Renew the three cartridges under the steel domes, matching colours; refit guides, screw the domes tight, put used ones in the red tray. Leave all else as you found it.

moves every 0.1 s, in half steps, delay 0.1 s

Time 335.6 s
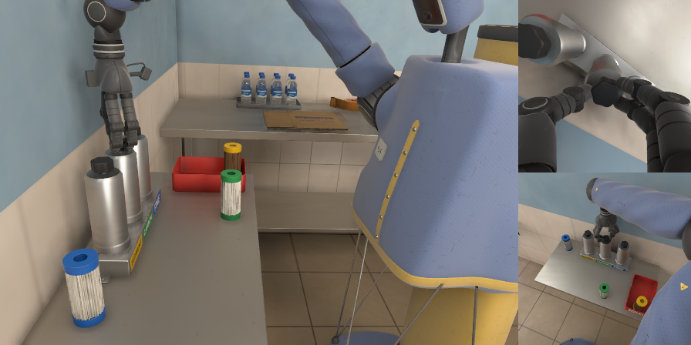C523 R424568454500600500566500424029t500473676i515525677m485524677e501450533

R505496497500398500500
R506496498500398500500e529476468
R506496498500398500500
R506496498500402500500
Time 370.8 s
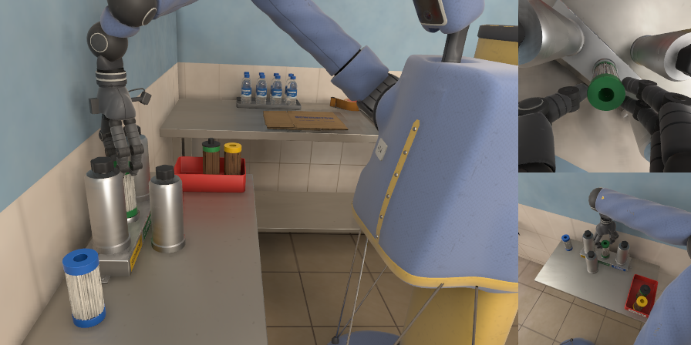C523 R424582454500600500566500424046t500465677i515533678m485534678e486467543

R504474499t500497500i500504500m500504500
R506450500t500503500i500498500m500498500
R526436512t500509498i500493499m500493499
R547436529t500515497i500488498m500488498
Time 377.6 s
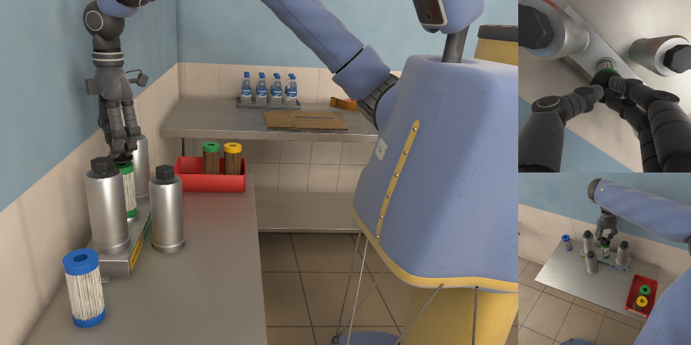C523 R424572454500600500568500427004t500487676i515515678m485513678e490463542

R501510498
R502508499
R502508499
R503508497
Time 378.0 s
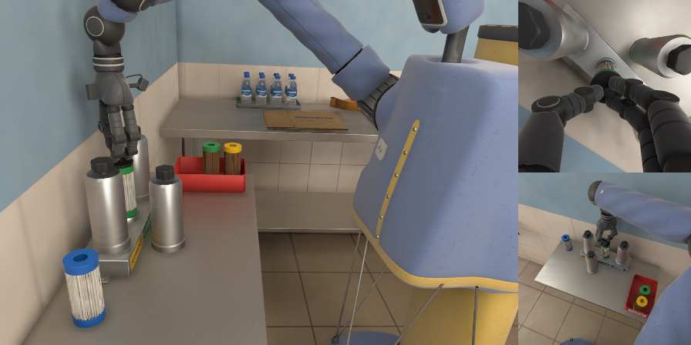C523 R424575454500600500568500427004t500487676i515515678m485513678e488464542

hold
hold
R502498499
hold
hold
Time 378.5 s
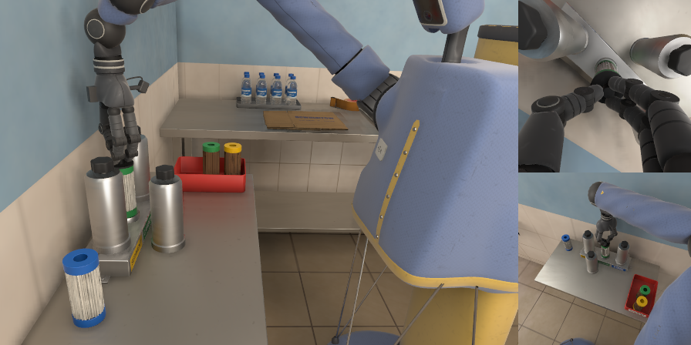C523 R424576454500600500568500427004t500487676i515515677m485512678e488465542

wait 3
Rt500503499i500497499m500497499
R501496498t500501500i500499500m500499500
Rt500499500i500501500m500501500
Rt500498500i500503500m500503500
Rt500496500i500504500m500504500
Rt500492500i500508500m500509500
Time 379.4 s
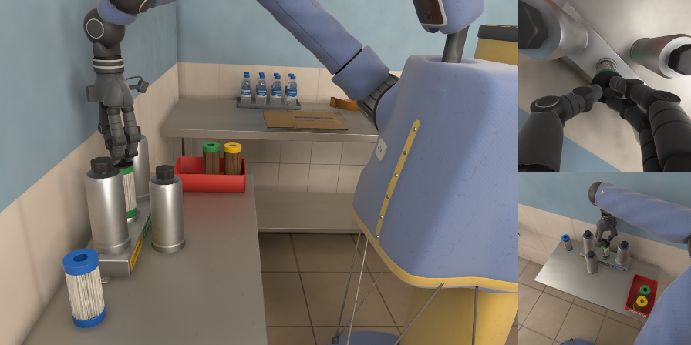C523 R423576454500600500568500427009t500484676i515517678m485515678e488465542

Rt500491500i500510500m500511500
Ri500506500m500508500
Ri500501500m500503500
hold
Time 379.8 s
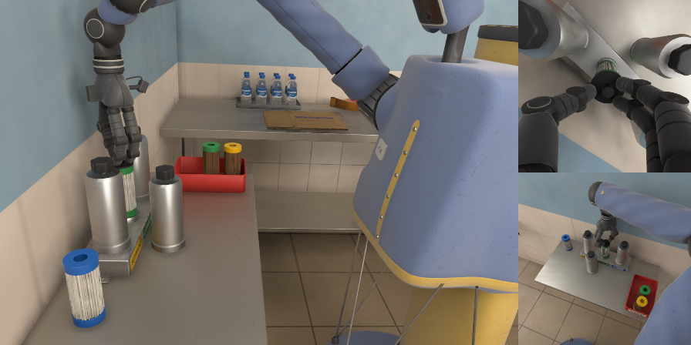C523 R423576454500600500568500427026t500476676i515525678m485524678e488465542

R504494499
R504478499
R505462497
R520460491
R541468483
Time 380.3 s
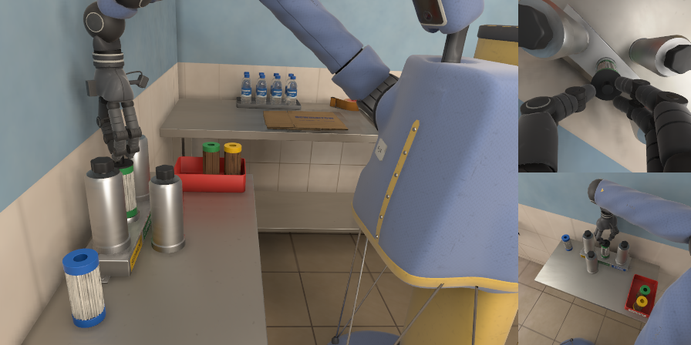C523 R424572454500600500568500427026t500475676i515524678m485524678e489463542

R565482473
R582494466t500495500i500504500m500504500e508492506
R589502462t500487500i500513500m500513500e507494504
R587506463e503498503
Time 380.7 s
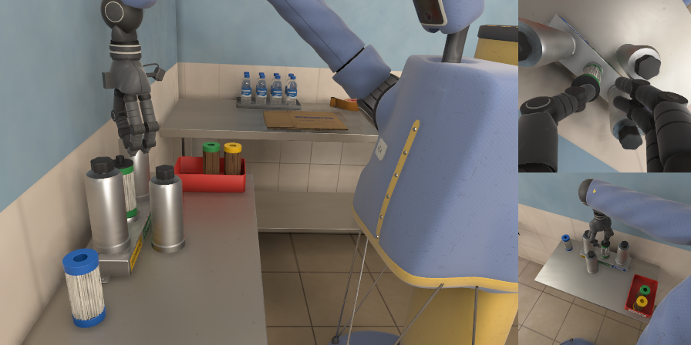C523 R436568449500600500568500427027t500475676i515524678m485524678e492460543

R575508470e499502502
R554504478e496502501
R529502486e496504501
Rt500499500
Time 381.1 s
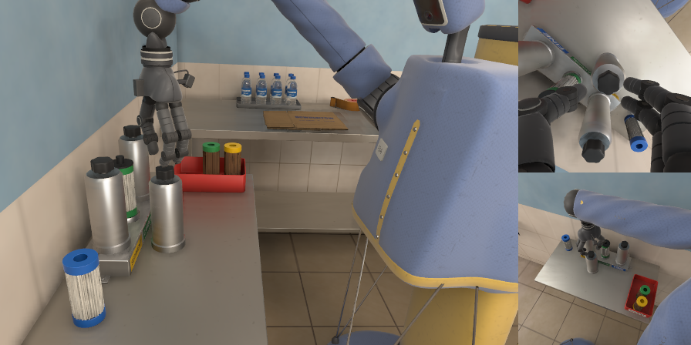C523 R452570443499600500568501427051t500463677i515536678m485536678e493459543

hold
hold
R500508500
R497518503
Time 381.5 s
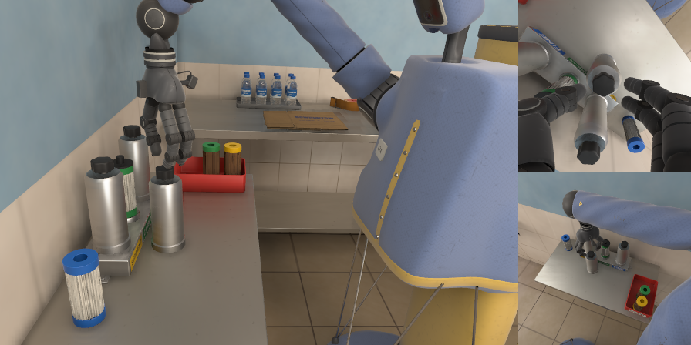C523 R453570442500600500568500427052t500462677i515537678m485537678e493459543

R497530503
R498536501
R501528498
R501512498t500504500i500496500m500496500
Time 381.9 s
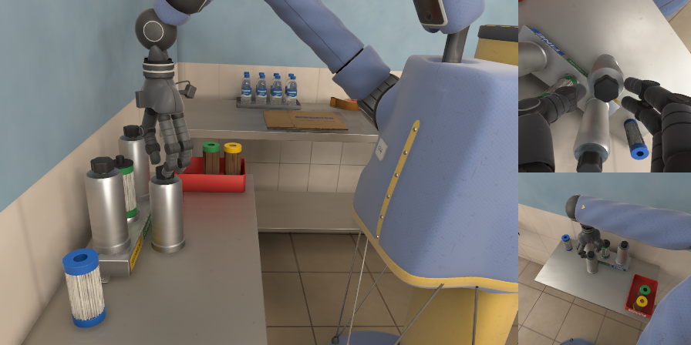C523 R452577443500600500568500427052t500462677i515537678m485537678e490463543

R503502497499502502500t500512500i500489500m500488500
R504500499t500512500i500489500
R502500499500500500500t500511500i500489500m500489500
Rt500506498i500496499m500496499
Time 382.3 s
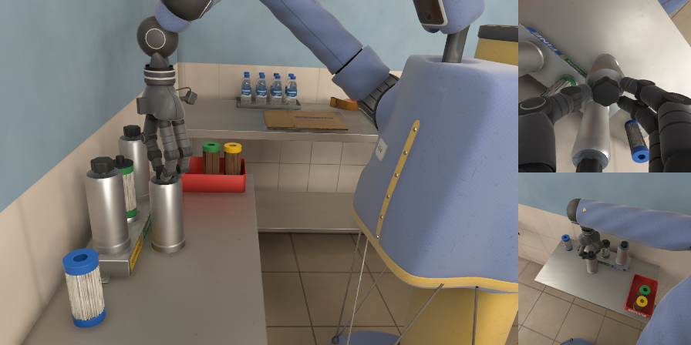C523 R452578443499600500568500426035t500471677i515528678m485528678e489464544

Rt500515494i500489496m500488496
Rt500525489i500481493m500480492
Rt500520492i500485495m500484494
Rt500517493i500487496m500486495
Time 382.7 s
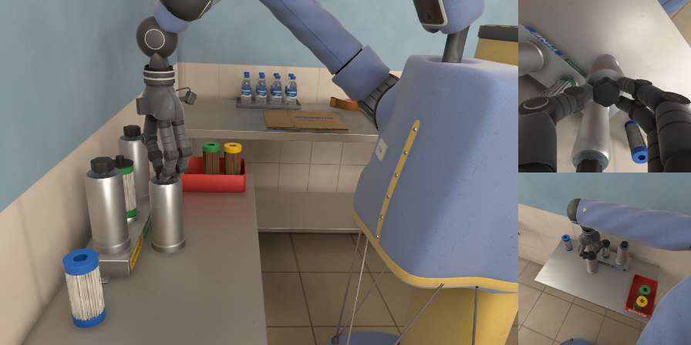C523 R452579443500600500568500427029t500474676i515526677m485526678e489464544

R502484499
R502460499e518480499
R503442497500490500500t500519493i500486496m500485495
R503434497500474500500t500522491i500484494m500482494
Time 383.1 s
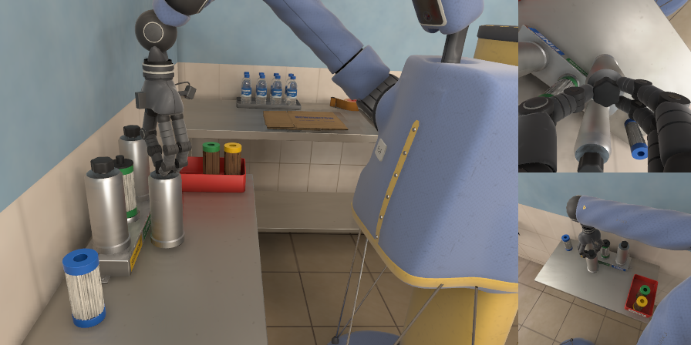C523 R452574443500600500569500427030t500474676i515526677m485526678e491462544

R503438497500466500500t500524490i500482494m500480493
R501442498501464502500t500525489i500480493m500479492
R499446498501462502500t500527489i500479493m500478492e530468490
R500444500500462500500e532466488
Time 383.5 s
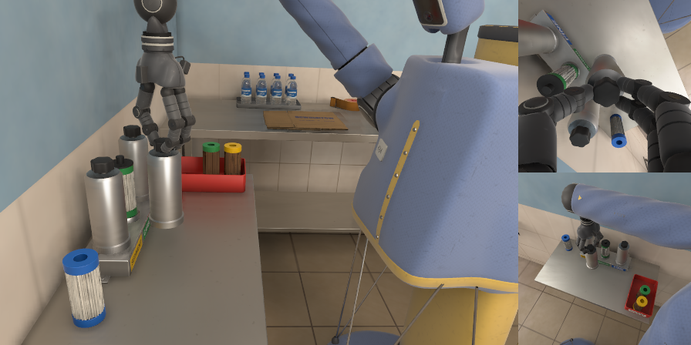C523 R452562443499600500585500447029t500474676i515526677m485526678e498455543

R498444501500462500500e532468488
R496444501500462500500e532472488
R494444502500462500500e531472486
R494446502500464500500e531472484
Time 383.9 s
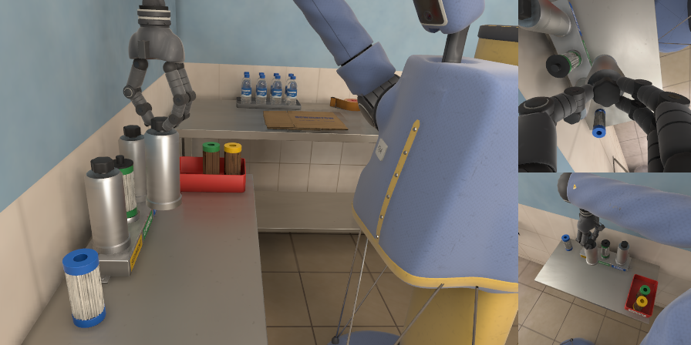C523 R450549444500600499597500477029t500475676i515526677m485526678e507446541

R492446502501464502500
R490446503501462502500
R488446503502462499500
R485448504502464499500
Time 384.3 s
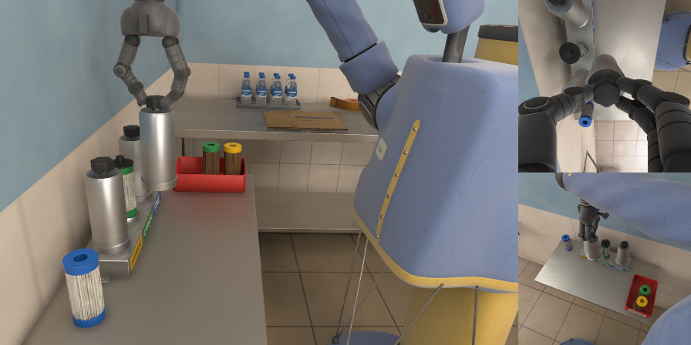C523 R448539445500600499600500502029t500475676i515526677m485526678e513441538

R481450505501462502500
R480450509501462502500e509494485
R476454510500462500500e505496480
R468460511500464500500
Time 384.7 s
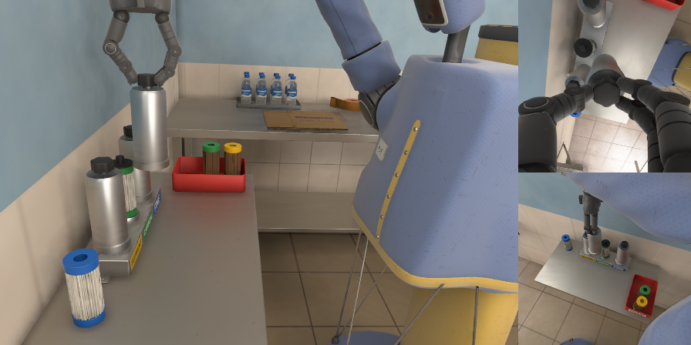C523 R444529447500600500595500531029t500475676i515526677m485526678e518437534

R464466512501464502500
R462472514501462502500e499500473
R458486515502462499500e484510477
R455498516502462499500e484510477
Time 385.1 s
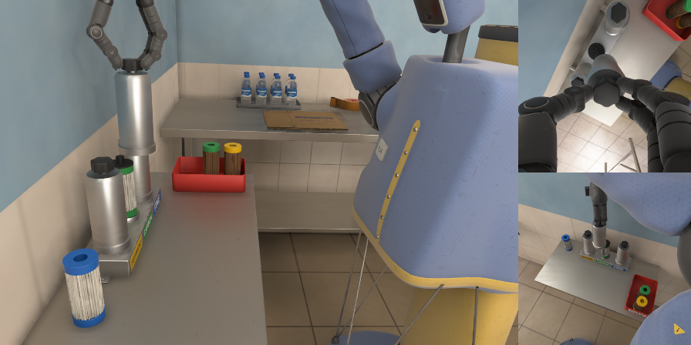C523 R435523450500600499583500556029t500475676i515526677m485526678e521435529

R457508515501464502500e483510484
R466514513501466502500e476518494
R477510508501474502500e475518498
R490504503
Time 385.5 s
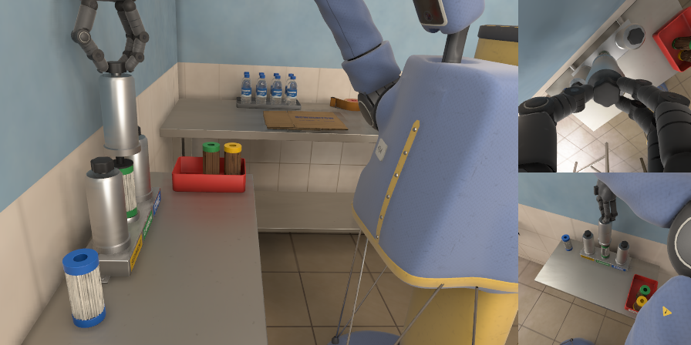C523 R426526453500600500565500576029t500475676i515526677m485526678e517438526

hold
hold
hold
hold
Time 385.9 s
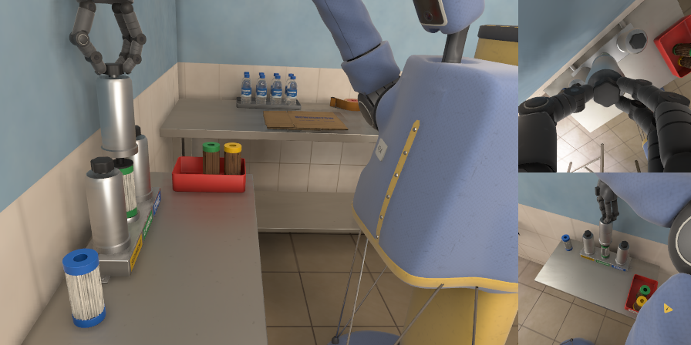C523 R425527454499600500563500578029t500475676i515526677m485526678e516439526

R501508498
R501520498
R501528498
R501536498
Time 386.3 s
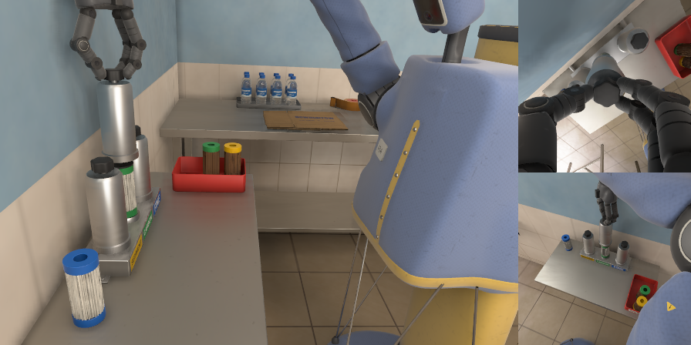C523 R425530453499600500563500578029t500475676i515526677m485526678e514440527

R502556499
R502574499
R501582498
R504582499
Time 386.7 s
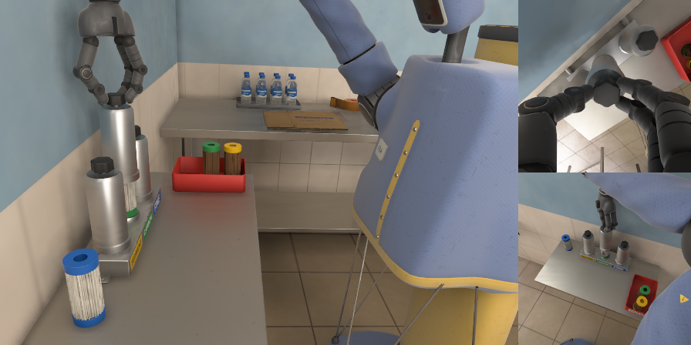C523 R424545454500600500563500577029t500475676i515526677m485526678e508445532

R503580497
R504576499e462536512
R504556499e473526507
R503532497e480518503
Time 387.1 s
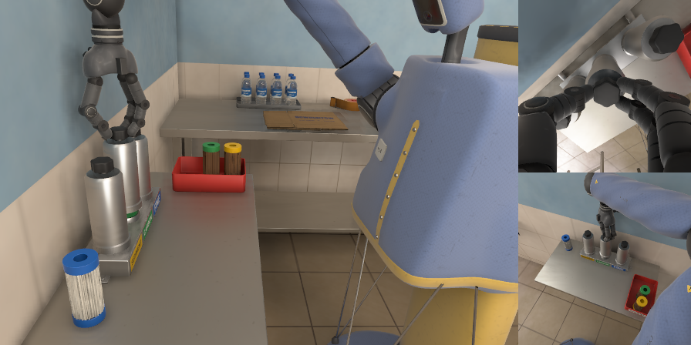C523 R424563454500600500563500577029t500475676i515526677m485526678e499452537

R504512499
R504506499
hold
hold
R504502501499514498500
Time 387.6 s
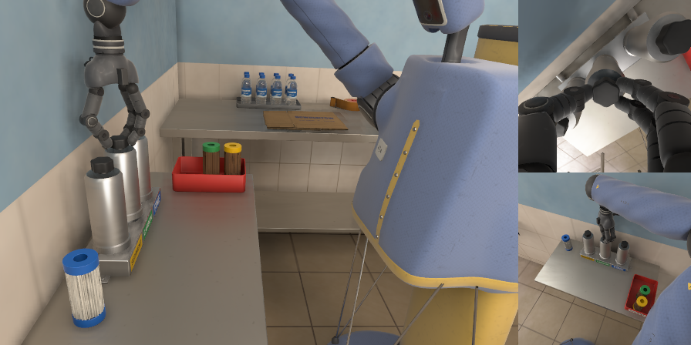C523 R424566453499600500563501577029t500474676i515525677m485525677e497454538

R504502501499532498500
R506502500500560500500e469534516
R506502500502586499500
R506502500499600498500
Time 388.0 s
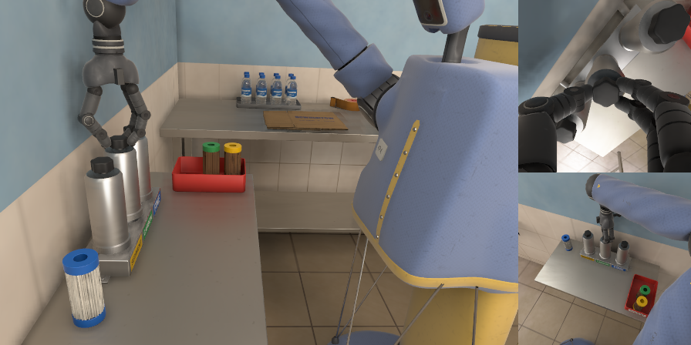C523 R424566453499600500580501560029t500474676i515525677m485525677e494457540

R506502500499602498500e469536514
R506502500502602499500
R508502498502602499500
R506502498500600500500e473534509
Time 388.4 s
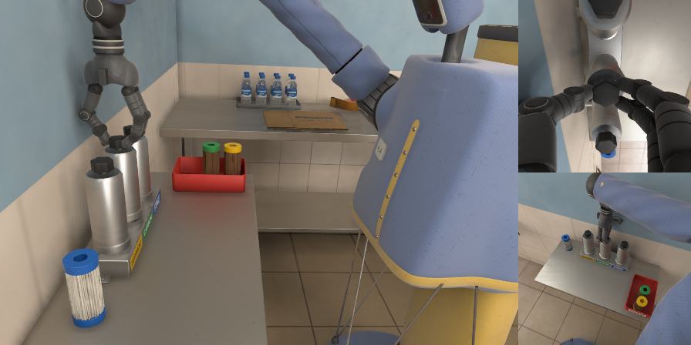C523 R424566454499600500599501489029t500474676i515525677m485525677e489464544

R506502498499600498500
R505502497499598498500e477530506
R505502497500598500500
R505502497500596500500
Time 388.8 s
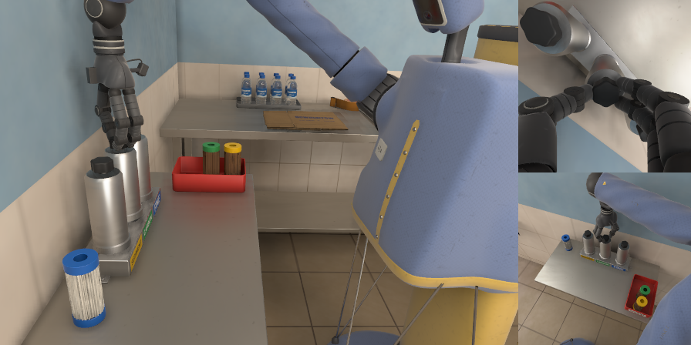C523 R424566454500600500558500419029t500474676i515525677m485525677e484471547

R505502497499590498500e482526503
R503502495499586498500e493510496
R503502495500586500500
R503502495500586500500e499500496
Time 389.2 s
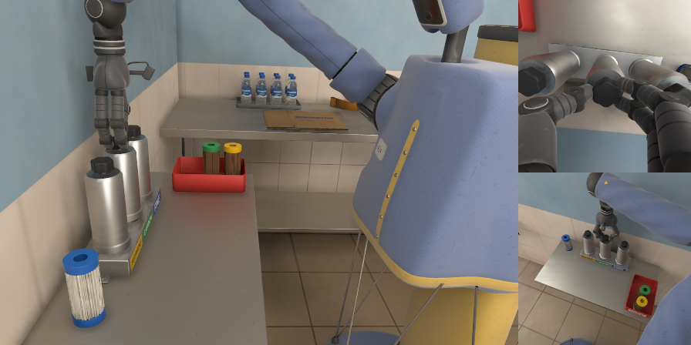C523 R425567454500600500503500400029t500474676i515525677m485525677e482473547

R501502496500586500500e502494493
R501502496500586500500e494508500
R501502496500586500500e492510502
R501502496500586500500e501498498
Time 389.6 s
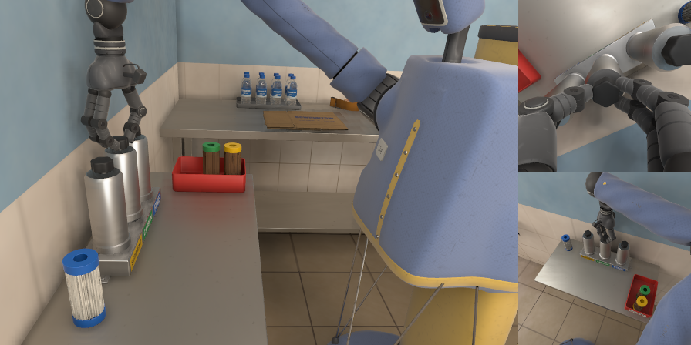C523 R425567454500600500442500418029t500474676i515525677m485525677e482473547

R501502496500586500500e498502499
R499502498500588500500
R499502498500592500500e483526506
R499504498501586502500t500519493i500486495m500485495
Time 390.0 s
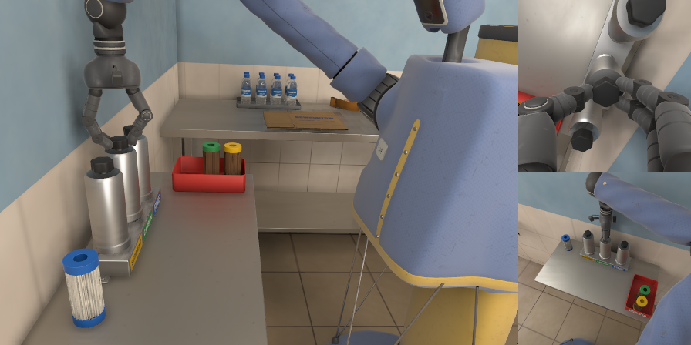C523 R425567454500600500405500470029t500474676i515525677m485525677e482474547

R499502498500552506500t500506498i500496499m500496499
R500500500499510511500t500499500i500501500m500501500
R502500499500462508500t500498500i500503500m500503500
R502500499503424505500t500498500i500504500m500504500e508488500
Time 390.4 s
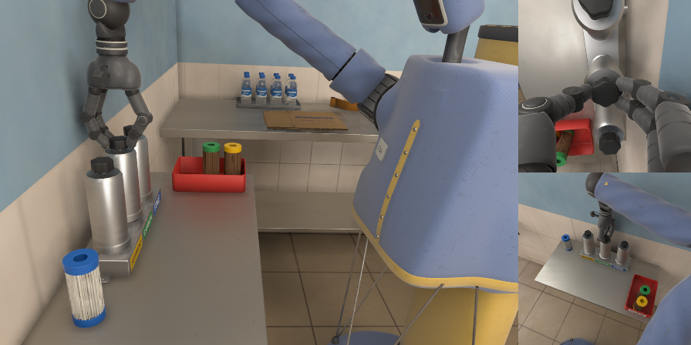C523 R425567454496600499400496507031t500471676i515525677m485526677e480476549

R501500498505406503500t500497500i500505500m500505500
R503498497506402500500t500496500i500505500m500505500e513480493
R504498499506402500500t500496500
R502496499504402501500i500503500e514478492
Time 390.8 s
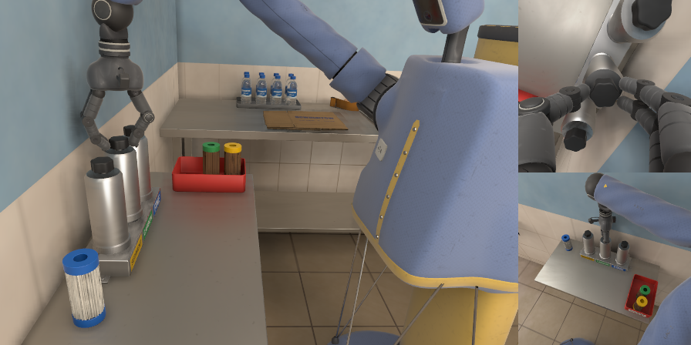C523 R425567454495600500416495446041t500467676i515531677m485531677e483473549

R502496499504402501500t500499500
R503496497504402501500m500501500
R501498498506404500500e515478486
R502498499506402500500
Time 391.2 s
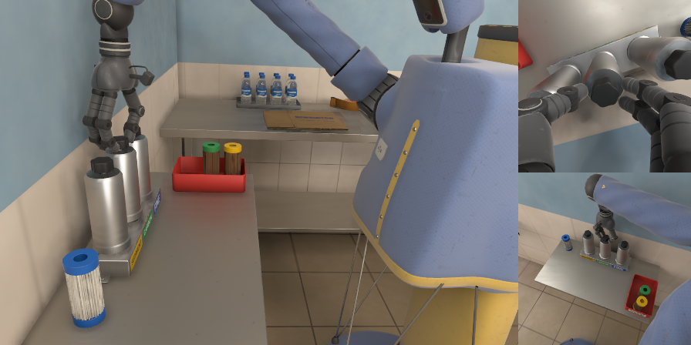C523 R425567454494600499475498403046t500465676i515533677m485533677e487468548

R503496497504402501500e519476487
R502498499504402501500
R502496499506402500500
R503498497506404500500e518476483
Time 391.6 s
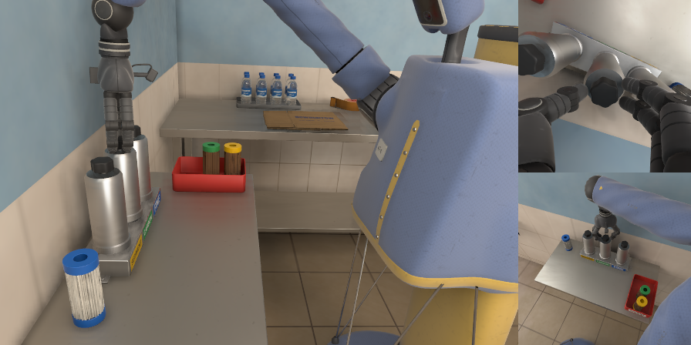C523 R425567454495600499547502412046t500465676i515533677m485533678e491462545

R503498497504404501500
R503496497504400501500e522474482
R502496499504398501500
R501496498506398500500
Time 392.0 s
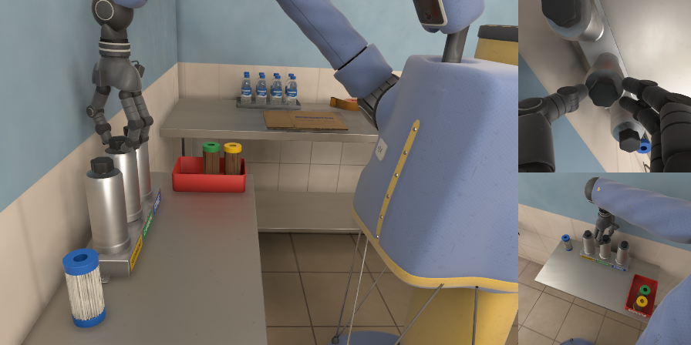C523 R425567454495600500594505467046t500465676i515533677m485533678e496455541

R501498498506398500500e524474473
R501498498504398501500
R504496499504414499500t500506500i500495500m500494500
R502496499502454493500t500512500i500489500m500489500
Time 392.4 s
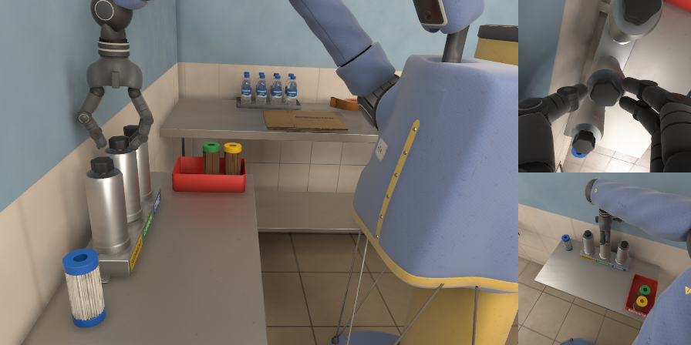C523 R425567453495600500590505543046t500465676i515533677m485533678e502449536

R499498498499486490500e483514492
R499500498t500503499i500499500m500499500
Rt500511495i500495497m500495497
Rt500521491i500486494m500486494
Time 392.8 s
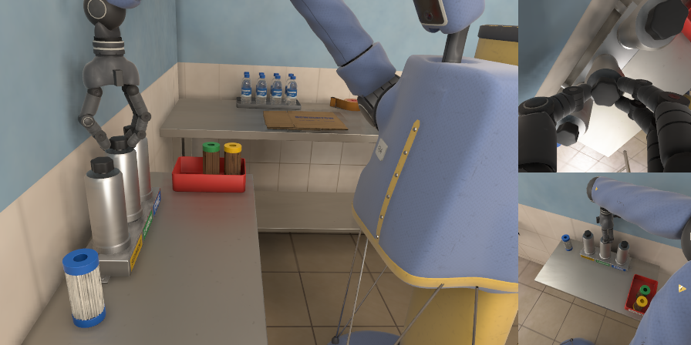C523 R424567453500600499579501561033t500471677i515527678m485526678e502449534

Rt500526489i500483494m500482494
R504498499502518499500t500527489i500481494m500481494e481518507
R504498501502556499500
R504498501500590500500
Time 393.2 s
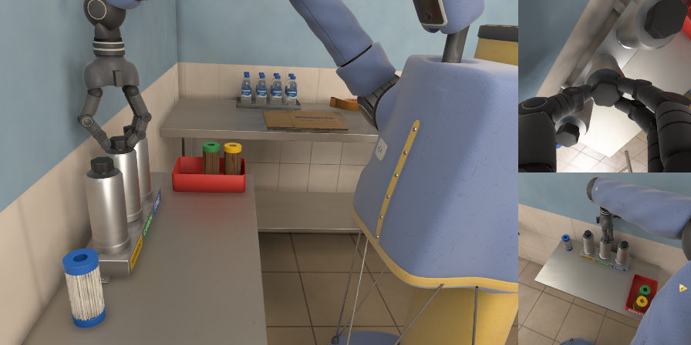C523 R425567453500600500582500557030t500473675i515525676m485525677e501451534

R504498499500604500500
R504498499500606500500
R506498498502606499500e471534514
R506498498502604499500
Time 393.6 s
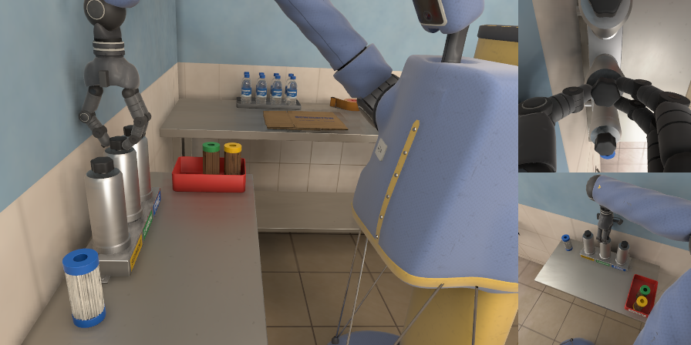C523 R424567454500600499599500489029t500473675i515525676m485524677e494458540

R506498498500602500500e472532511
R506498498500600500500
R506498498500600500500
R505498497500600500500e475530509
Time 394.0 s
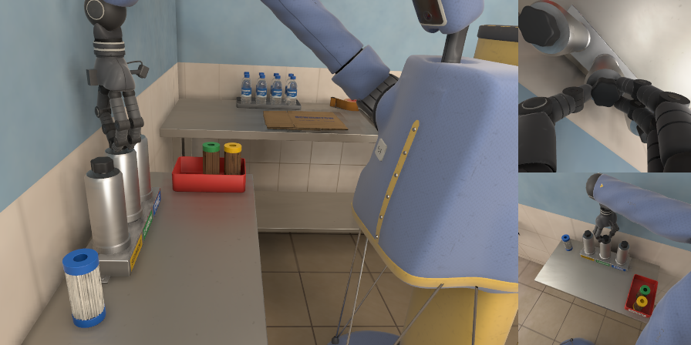C523 R424567454499600500565500424029t500472676i515525677m485524677e489464544

R505498497500600500500
R505498497500600500500
R503498497499600498500e480528503
R503498497499598498500
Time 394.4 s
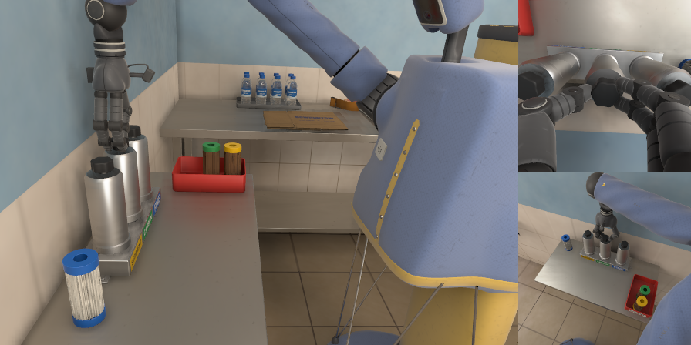C523 R425567454499600500496500400029t500473675i515525677m485524677e484470546

R503498497502594499500
R503498497502590499500e484520500
R503498495500588500500e494508500
R503498497500586500500
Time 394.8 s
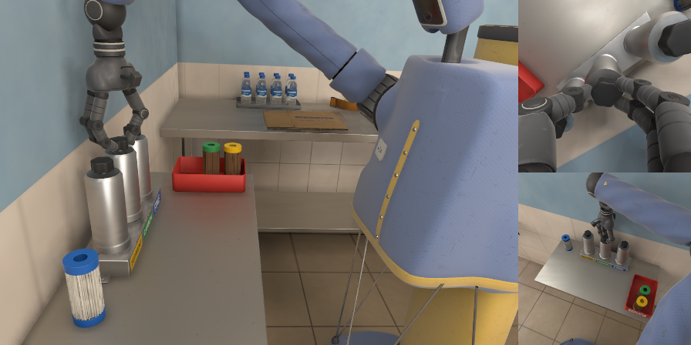C523 R425568454500600500432500427029t500473675i515525677m485524677e482474547

R503498497500588500500e499500496
R501498498500588500500e505492495
R501498498501586502500t500524491i500483495m500483495
R501498498499560504500t500511497i500492498m500492498e484526508
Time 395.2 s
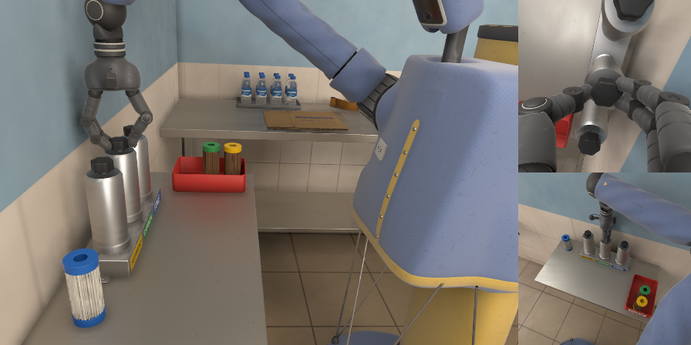C523 R425568454500600500401500483029t500473675i515525677m485524677e482473547

R501498498498524509500t500499500i500501500m500500499e480532520
R501498498500478508500t500498500i500502500m500502500e495510514
R501498498503432505500t500497500i500503500m500503500
R503498497505408503500t500497500i500504500m500504500e513480495
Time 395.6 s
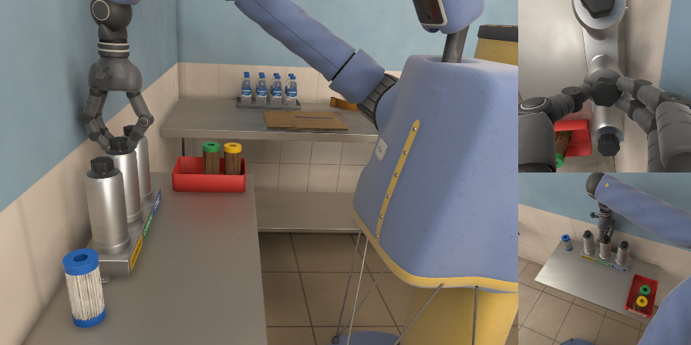C523 R425568454496600499400496502033t500470676i515526677m485526677e480477550

R502498499504402501500
R502496499504402501500
R502496499504402501500i500502500m500503500e514480492
R504496499506402500500t500499501i500502501m500503501
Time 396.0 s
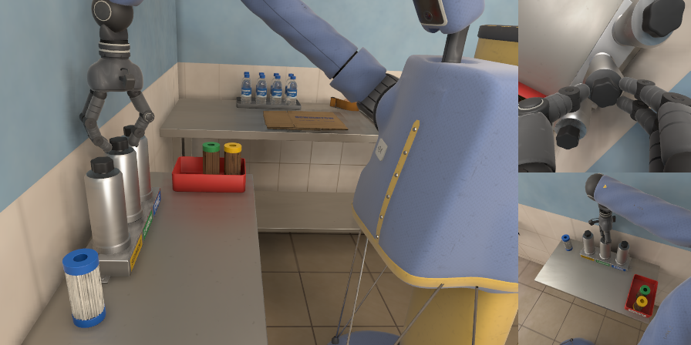C523 R425568454495600499424496435040t500467676i515530677m485529677e483472549

R503496497506402500500i500503501m500503501
R501496498504404501500t500498501e514478490
R501498498504402501500t500499500
R504498499504402501500m500501500e515478488
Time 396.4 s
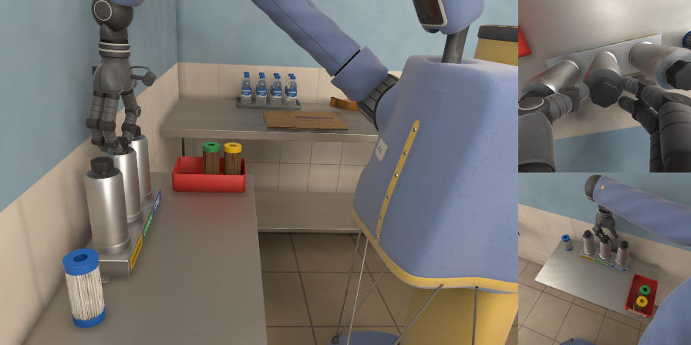C523 R425568454495600500487499401044t500466677i515533678m485532678e487467547

R502498499506402500500
R502496499506404500500e519476485
R503496497504404501500
R503498497504402501500e519476485
